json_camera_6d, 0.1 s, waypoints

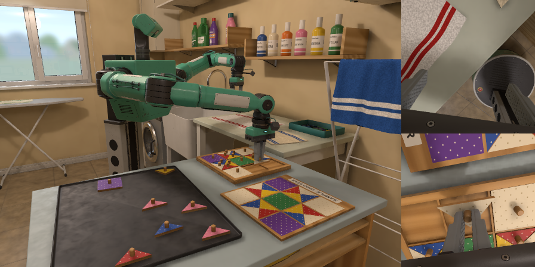R 226 90 1045, 0 97 26, -87 13 -48, 11. L 215 -216 1612, 1 96 26, -50 23 -84, 110. Base. Camera 439, -1 -96 -26
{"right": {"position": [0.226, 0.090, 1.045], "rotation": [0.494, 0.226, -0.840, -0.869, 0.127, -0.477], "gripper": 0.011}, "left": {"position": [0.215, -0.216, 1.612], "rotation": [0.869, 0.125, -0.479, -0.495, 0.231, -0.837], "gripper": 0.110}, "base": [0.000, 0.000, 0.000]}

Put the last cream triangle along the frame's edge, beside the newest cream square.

{"right": {"position": [0.231, 0.097, 1.054], "rotation": [0.493, 0.226, -0.840, -0.870, 0.131, -0.475], "gripper": 0.000}, "left": {"position": [0.215, -0.216, 1.612], "rotation": [0.869, 0.124, -0.480, -0.495, 0.232, -0.837], "gripper": 0.110}, "base": [0.000, 0.000, 0.001]}
